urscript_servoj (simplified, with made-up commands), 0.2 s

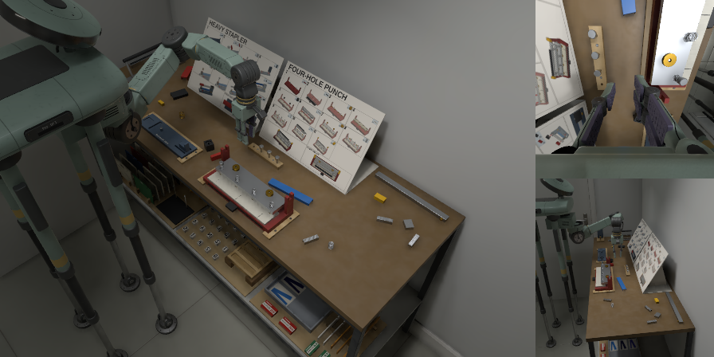R joints -22 106 74 115 68 97 -7, 545 -262 136, -1 0 -100, -100 -1 1, 30. Torso joints 616. Base. Camera -245 -1169 1201, 48 49 -73, 72 -70 0
servoj([-0.3754, 1.8498, 1.2879, 2.0038, 1.1862, 1.6980, -0.1295])
rq_move(192)
set_torso([0.616])
set_base([0.000, 0.000, 0.0000])

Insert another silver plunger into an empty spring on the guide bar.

servoj([-0.3724, 1.8113, 1.3569, 1.9326, 1.2665, 1.6790, -0.0378])
